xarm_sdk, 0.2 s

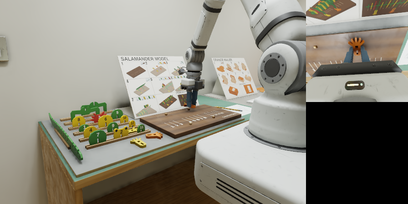R 506 -196 60, 0 0 -100, -2 -100 0, 22. Base. Camera -97 521 293, 76 -61 -24, -62 -78 2
arm.set_servo_cartesian([505.8, -195.8, 60.5, -180.0, -0.3, -1.4])
arm.set_gripper_position(171)
base.move(0.0, 0.0, 0.0)

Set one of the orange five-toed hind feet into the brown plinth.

arm.set_servo_cartesian([506.0, -195.5, 57.1, -180.0, -0.3, -1.3])
arm.set_gripper_position(0)
base.move(0.2, 0.0, 0.0)
